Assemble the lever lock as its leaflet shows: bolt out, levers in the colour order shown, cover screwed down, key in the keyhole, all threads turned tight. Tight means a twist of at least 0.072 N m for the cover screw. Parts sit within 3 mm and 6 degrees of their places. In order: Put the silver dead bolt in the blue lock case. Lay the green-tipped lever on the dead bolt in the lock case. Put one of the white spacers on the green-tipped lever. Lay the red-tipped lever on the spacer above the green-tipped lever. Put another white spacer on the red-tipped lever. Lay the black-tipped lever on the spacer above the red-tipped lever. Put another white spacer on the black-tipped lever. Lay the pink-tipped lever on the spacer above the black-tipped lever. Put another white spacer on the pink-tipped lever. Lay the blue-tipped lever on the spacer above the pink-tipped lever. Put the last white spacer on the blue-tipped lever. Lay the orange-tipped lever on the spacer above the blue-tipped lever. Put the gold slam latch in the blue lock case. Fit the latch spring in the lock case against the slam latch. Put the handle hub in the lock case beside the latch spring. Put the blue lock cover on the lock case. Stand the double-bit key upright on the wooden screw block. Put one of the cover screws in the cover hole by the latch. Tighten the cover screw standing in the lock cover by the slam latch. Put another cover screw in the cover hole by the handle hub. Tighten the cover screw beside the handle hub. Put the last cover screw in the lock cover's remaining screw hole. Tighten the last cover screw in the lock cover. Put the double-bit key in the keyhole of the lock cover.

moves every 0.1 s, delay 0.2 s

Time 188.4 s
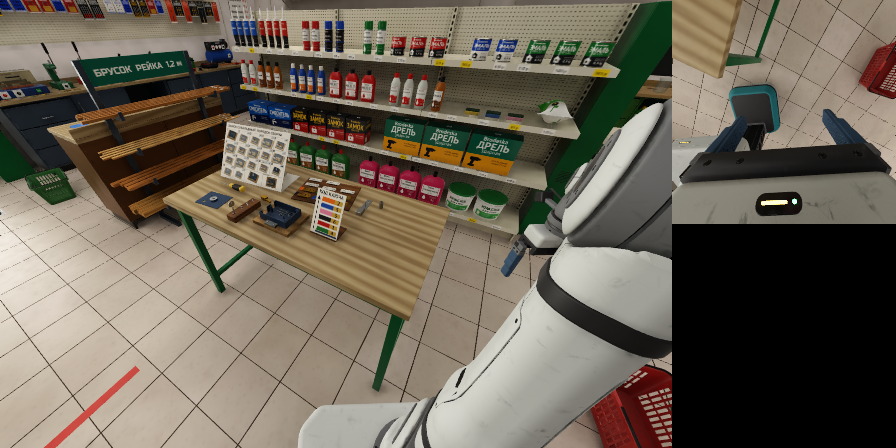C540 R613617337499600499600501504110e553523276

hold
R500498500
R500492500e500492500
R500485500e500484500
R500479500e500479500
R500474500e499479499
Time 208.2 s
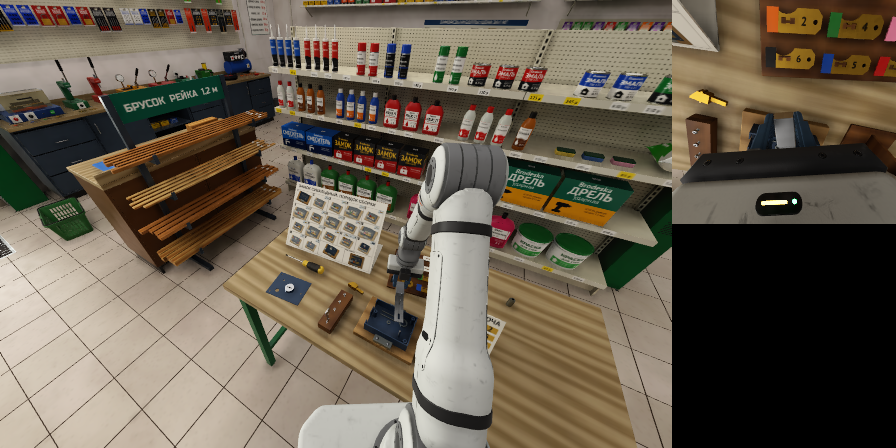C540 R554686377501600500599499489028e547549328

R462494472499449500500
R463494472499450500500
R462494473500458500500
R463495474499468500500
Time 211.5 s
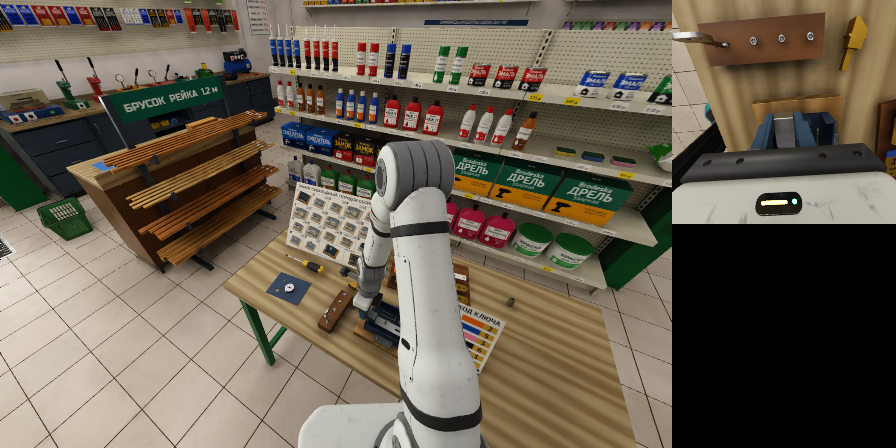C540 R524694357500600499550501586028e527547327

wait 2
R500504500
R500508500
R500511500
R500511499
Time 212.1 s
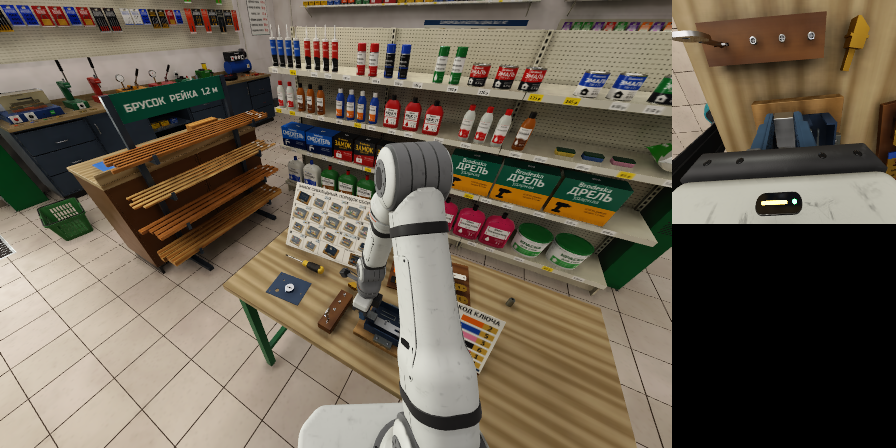C540 R524696357500600499550501586028e527548328

R500509499
R500507500
R500505500
hold
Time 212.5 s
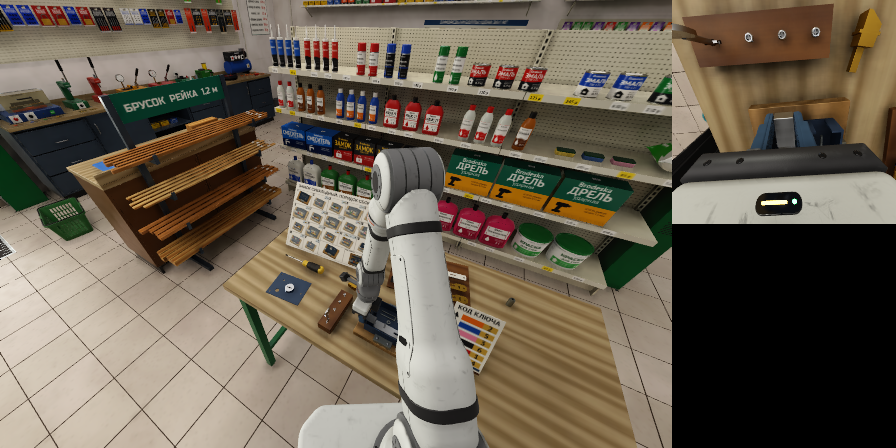C540 R524700357500600499550501586028e527552331

hold
hold
R500500500500500500512
hold
hold
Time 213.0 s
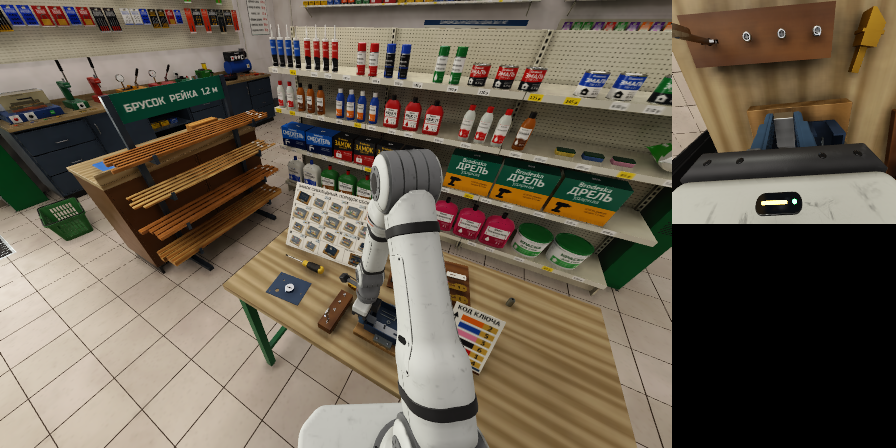C540 R524702357500600499550501586028e526553332

hold
hold
hold
R501487499
R502474500
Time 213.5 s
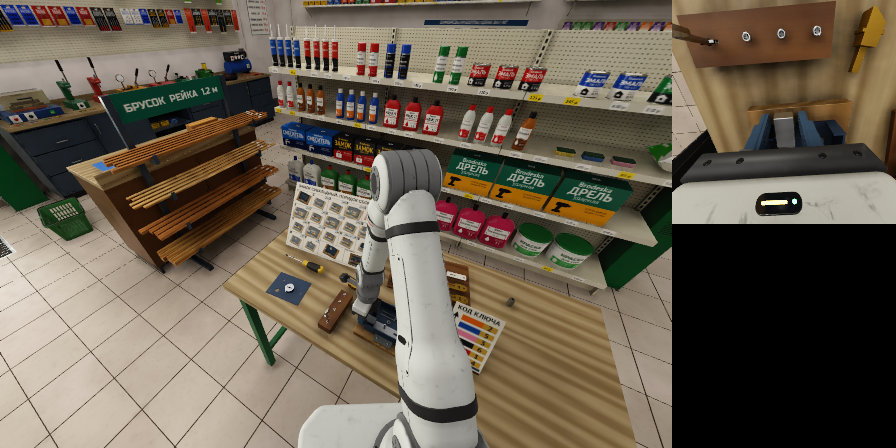C540 R524702357500600499550501586040e526553332

R510469505500499500500
R522474512
R539486523500497500500
R553497530500496500500
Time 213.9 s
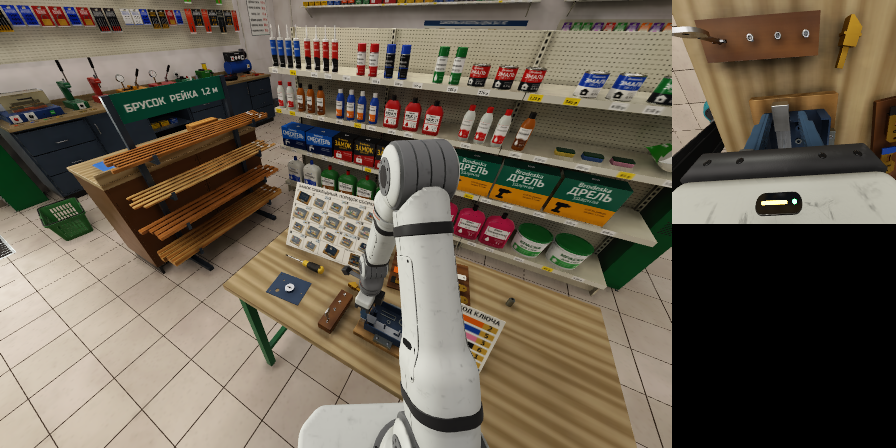C540 R527691359500600499550500587040e529547327

R560502533500496500500
R561503534500496499500
R561503534500495499500
R560503534501495499500
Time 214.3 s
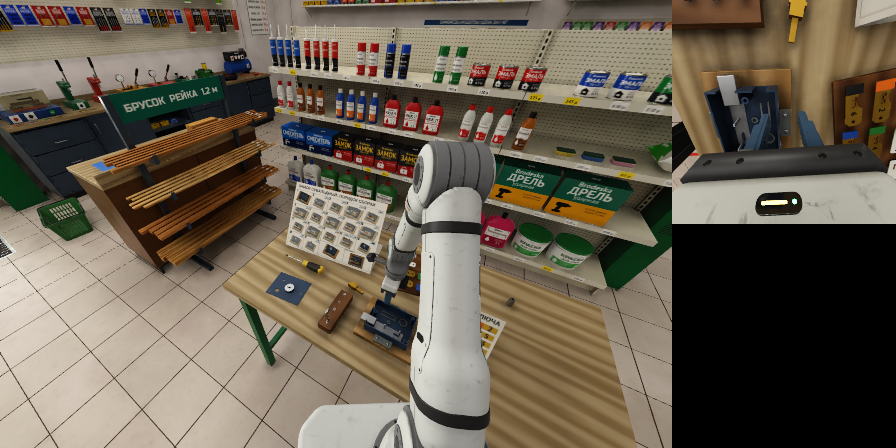C540 R549690371499600499545501589040e542548328

R560503533501495499500
R560503533500495499500
R557503532500495500500
R552504529501496500500
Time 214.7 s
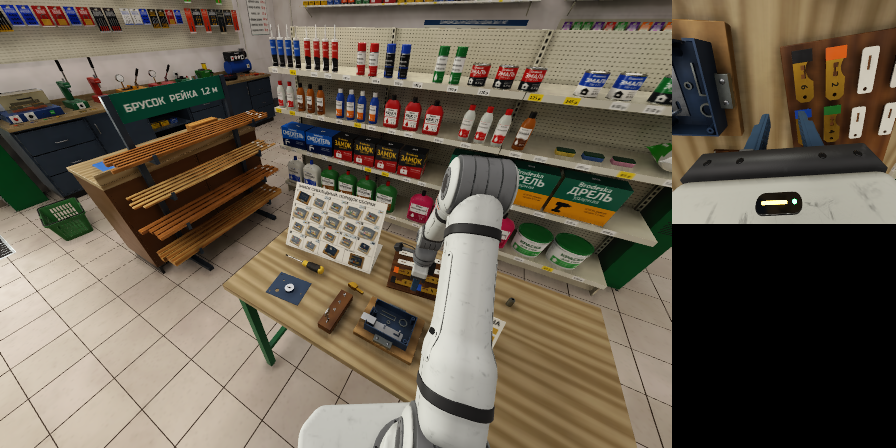C540 R575691386500600500538501593040e557556333

R538507521501498499500
R523510513
R510511506
R503509502
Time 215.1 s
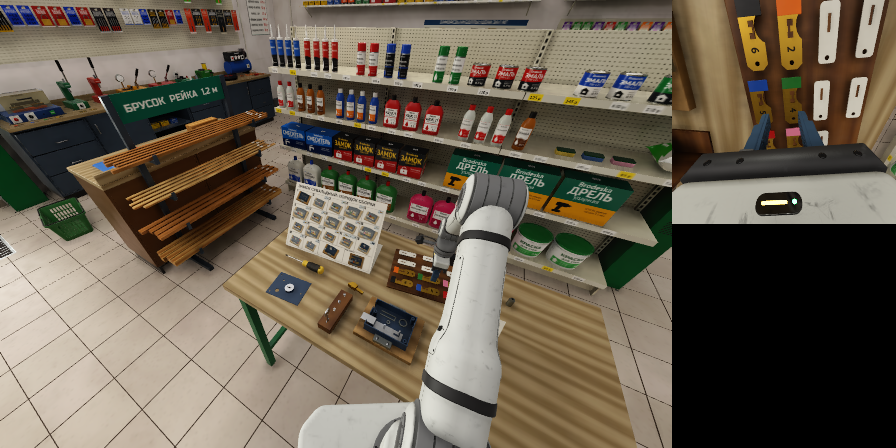C540 R594694397500600500534500594040e568566337

R500506500
R499503500
R499502500
hold
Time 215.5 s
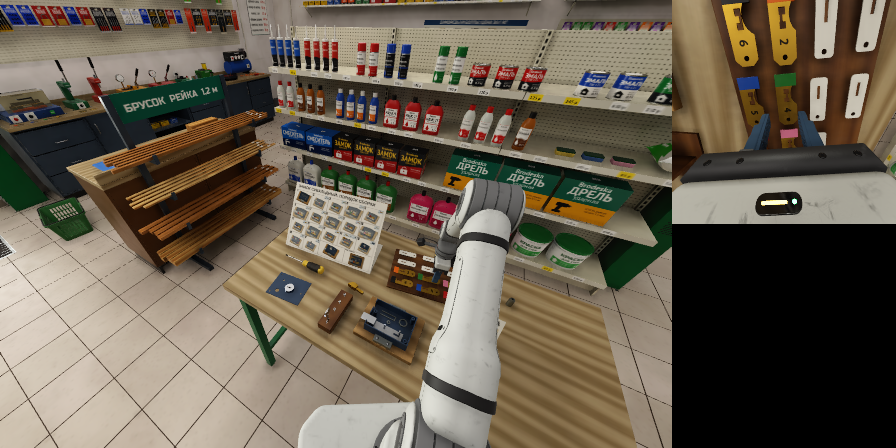C540 R596697398500600500534500594040e570570339

hold
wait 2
R502508503
R504516505
R503517504
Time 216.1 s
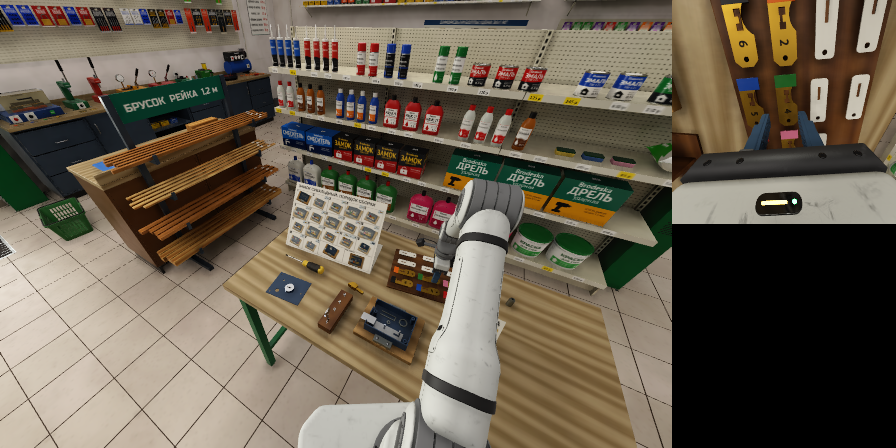C540 R596697398500600500534500594040e570571339

R501513501
hold
R500502500
R500501500
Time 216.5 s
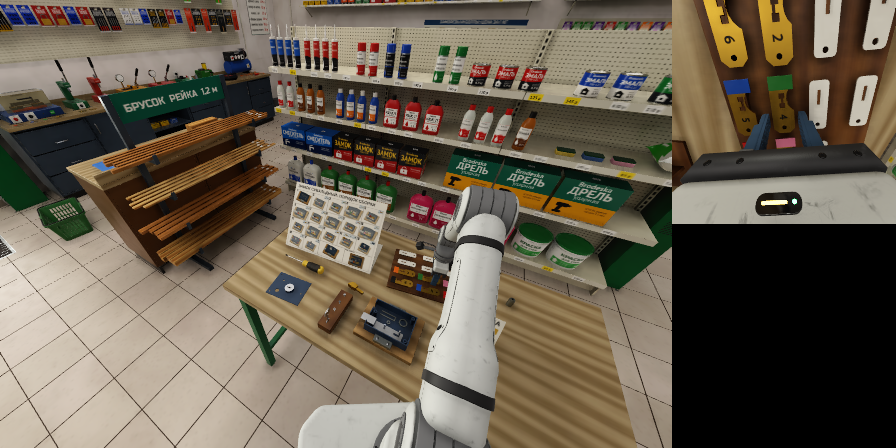C540 R597704399500600500534500594040e571576342

R500501499500500500496
hold
hold
hold
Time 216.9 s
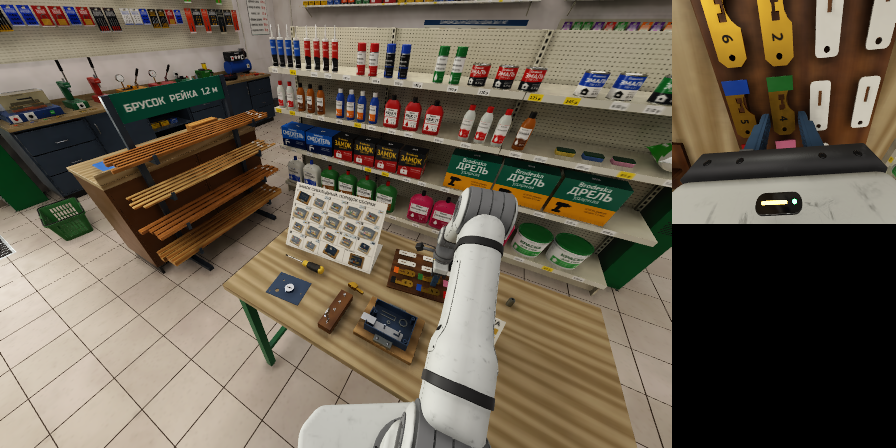C540 R597705399500600500534500594040e571577342

hold
hold
R500500500500500500496
hold
R500500500500500500496
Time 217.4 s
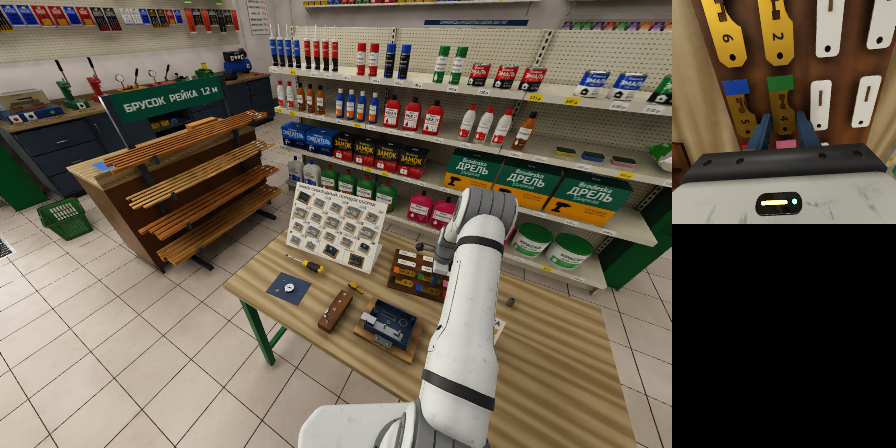C540 R597705399500600500534500594036e572576342

hold
R500500500500500500496
hold
hold
R499500500500500500505
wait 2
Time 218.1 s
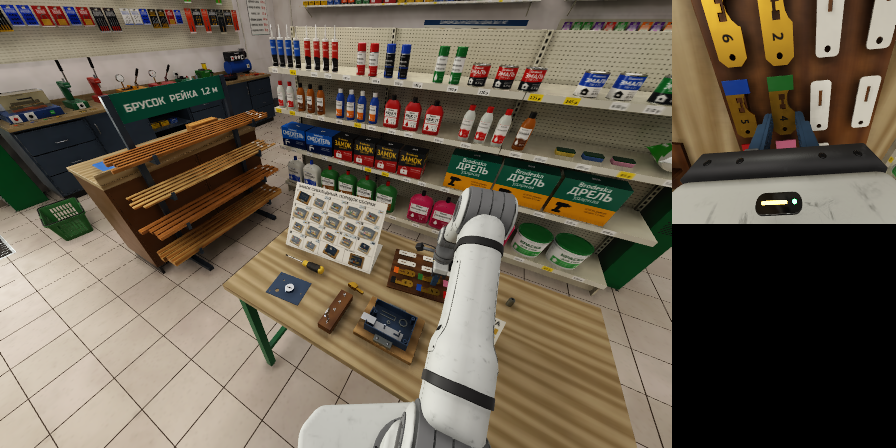C540 R597705399500600500534500594031e572577342

hold
R500488500
R499478498
R489474487500501500500
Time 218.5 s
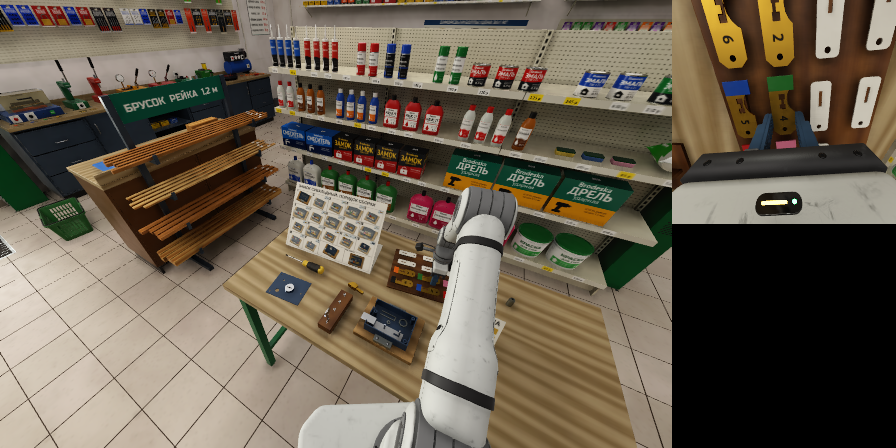C540 R597704399500600500534500594031e571576342

R478478475500502500500
R468483465500504500500
R463488458499504500500
R460490455499504501500
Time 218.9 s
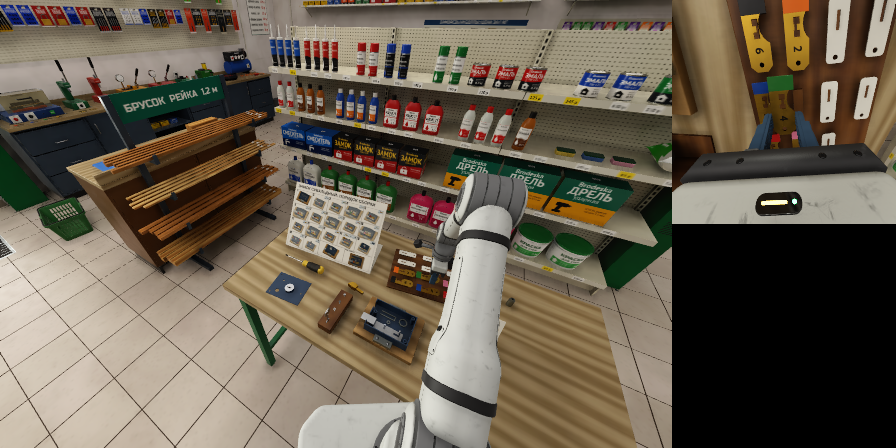C540 R591694392501600501536499593031e568566337

R460491455499504501500
R460491455500504500500
R460490455500504500500
R459490455499505501500
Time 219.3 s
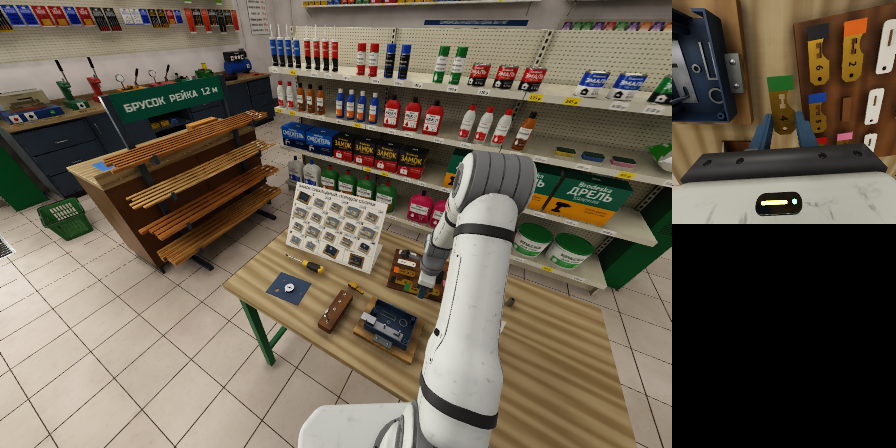C540 R574690373500600500542500591031e559553329

R460490455499505501500
R463491459499504501500
R468493464499503501500
R477500474
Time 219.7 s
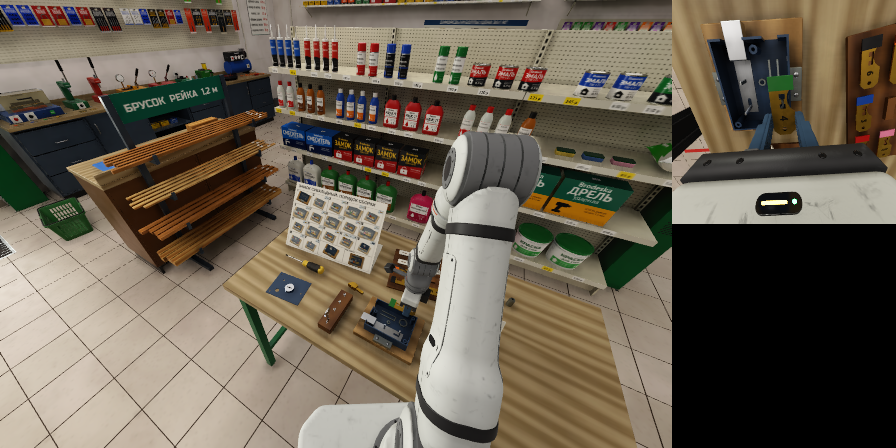C540 R556686353500600500548500588031e550542320

R486506484
R494512493500500500500
R498514498
R500512500
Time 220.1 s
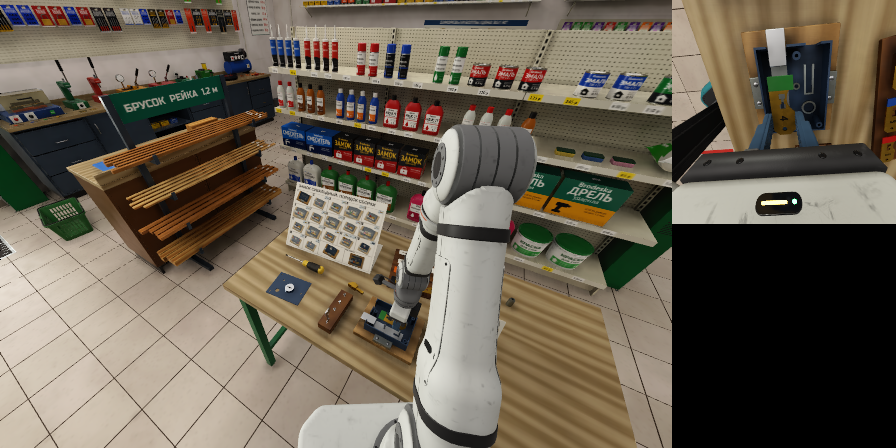C540 R548687343500600499550501587031e544539316

R500508501
R500504500
R500502500
R500501500
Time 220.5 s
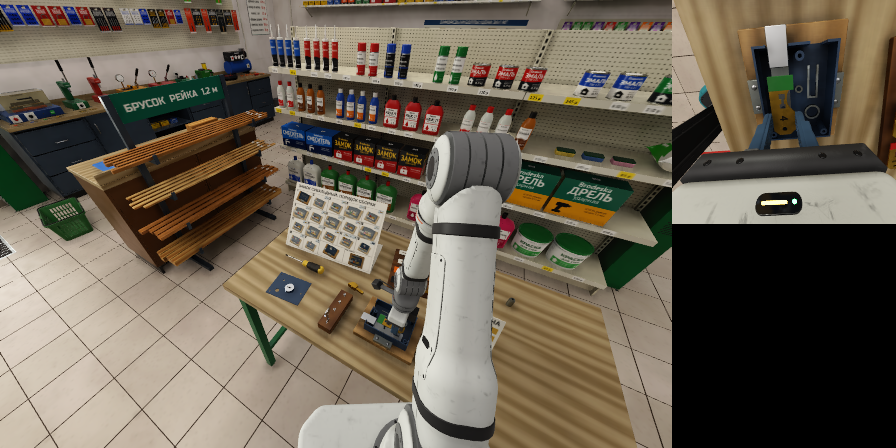C540 R547691343500600499550501587031e544542321

hold
R500500500
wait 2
R500501500
R499503499
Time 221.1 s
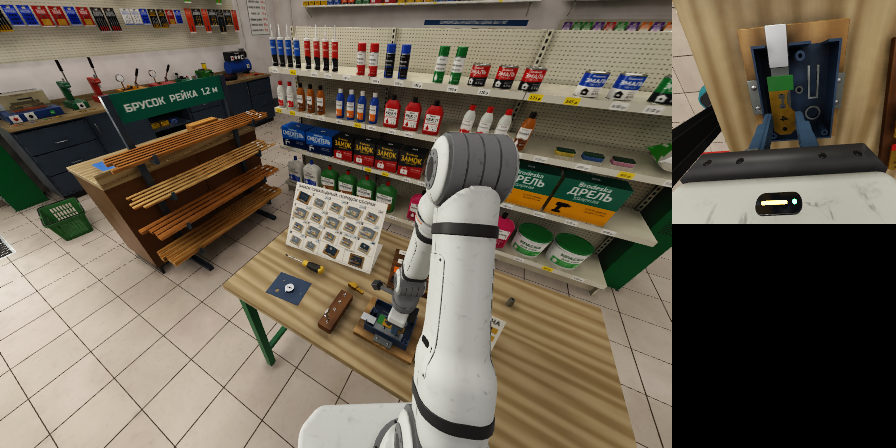C540 R547692343500600499550500587031e544543322

R499505499
R499507500
R500508500
R500509500
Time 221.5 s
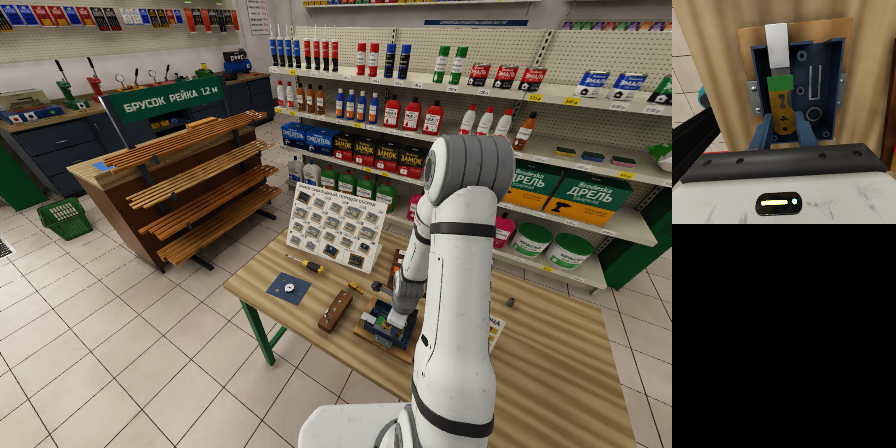C540 R547694343500600499550500587031e544544323

R500511500
R500512500
R500513500
R500511500
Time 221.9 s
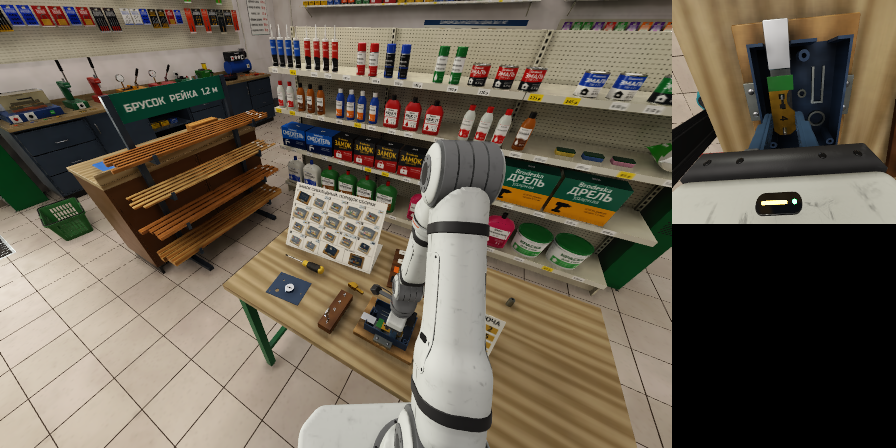C540 R547698343500600499550501587031e544547327

R500507500
R500503500
hold
hold
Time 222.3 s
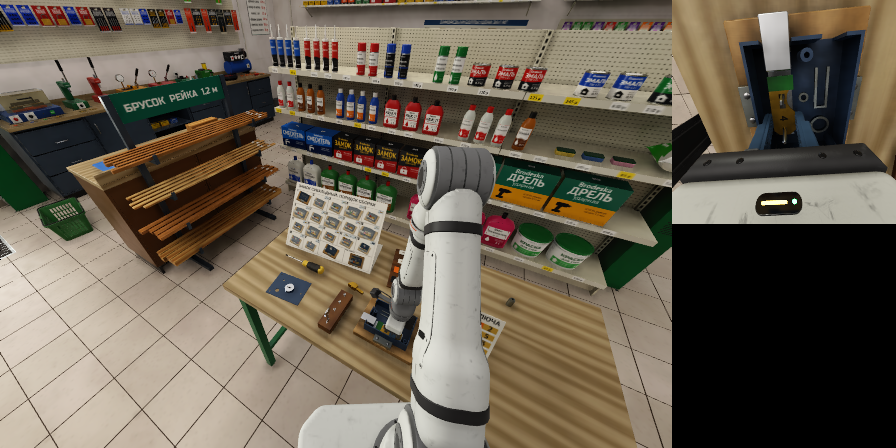C540 R547702343500600499550501587031e545551331

R500501499500500500510
R500501499500500500504
hold
hold
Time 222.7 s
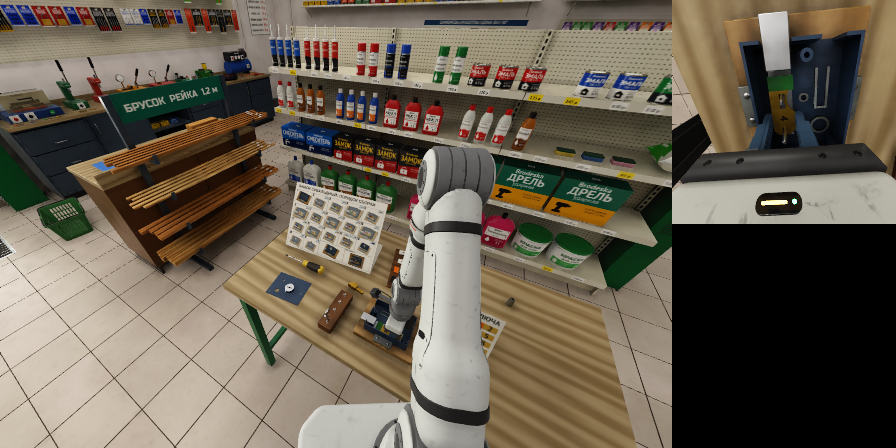C540 R547702343500600499550501587033e545551331

hold
hold
hold
hold
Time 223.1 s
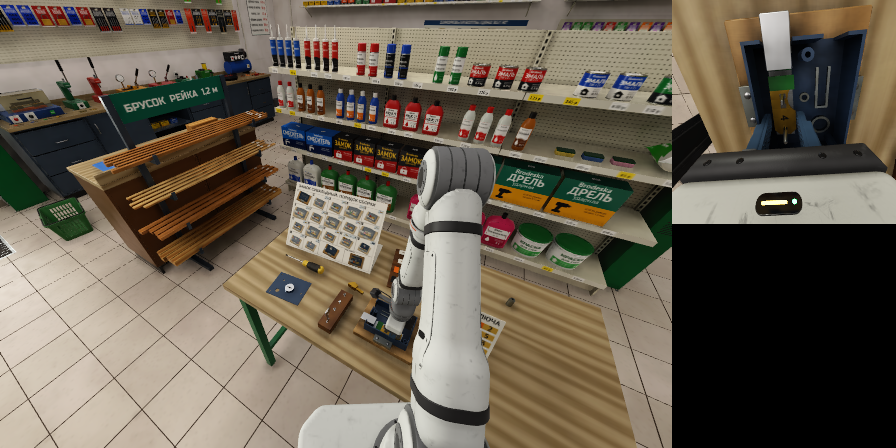C540 R547702343500600499550501587035e545551331

R500489500
R501477501
R504469503
R510469507500499500500
R526481520500498500500
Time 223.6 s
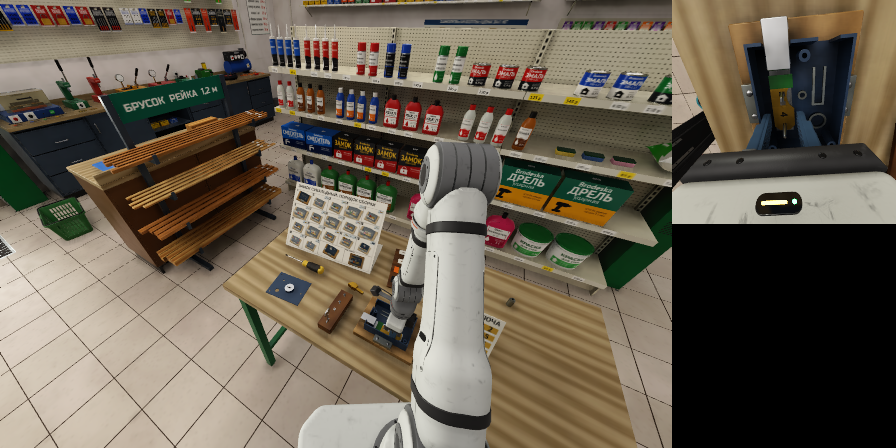C540 R547698343500600499550501587035e545547327

R541495532500497500500
R549502538500497500500
R550502539500497500500
R549502538500497499500
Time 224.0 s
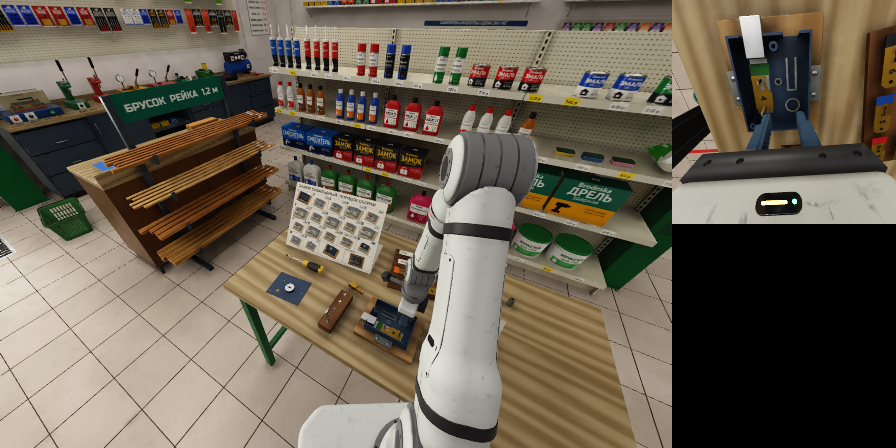C540 R558689351500600499547501588035e550543321

R550502538500497499500
R550503538500497499500
R549502538501496500500
R549502538501496500500
